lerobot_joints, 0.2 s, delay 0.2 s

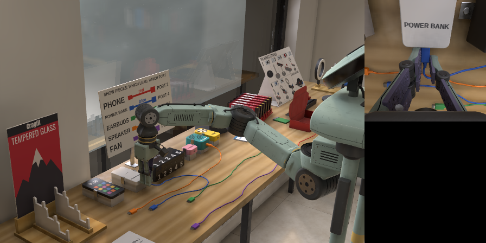R joints 18 106 -85 78 105 -98 58, 768 218 55, 1 0 -100, 4 -100 0, 12. Torso joints 568. Base. Camera -202 1342 830, 55 -76 -35, -80 -59 1
{"j1.pos": 18.4, "j2.pos": 106.5, "j3.pos": -85.2, "j4.pos": 77.6, "j5.pos": 104.8, "j6.pos": -97.8, "j7.pos": 58.3, "grip.pos": 10, "t1.pos": 568.1, "forward.pos": 0.0, "left.pos": 0.0, "turn_left.pos": 0.0}

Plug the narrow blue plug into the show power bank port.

{"j1.pos": 18.6, "j2.pos": 106.4, "j3.pos": -85.1, "j4.pos": 77.8, "j5.pos": 104.9, "j6.pos": -97.8, "j7.pos": 58.5, "grip.pos": 20, "t1.pos": 568.1, "forward.pos": -0.2, "left.pos": -0.1, "turn_left.pos": 0.0}
